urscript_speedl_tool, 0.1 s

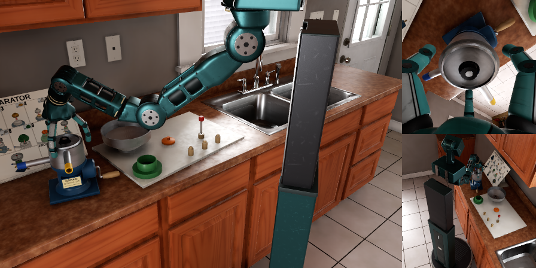R -448 560 1002, 0 100 0, 81 0 -58, 130, tips 0 -73 153, 64 37 153, -63 36 153. Base. Camera 752, 0 46 89, 100 -1 0

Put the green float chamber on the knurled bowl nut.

speedl(in_tool([0.000, 0.000, 0.000, 0.00, 0.00, 0.00]), a=5)
rq_move(23)
set_thumb([0.000, 0.000, 0.000])
set_index([0.000, 0.000, 0.000])
set_middle([0.000, 0.000, 0.000])
set_base([0.000, 0.000, 0.00])
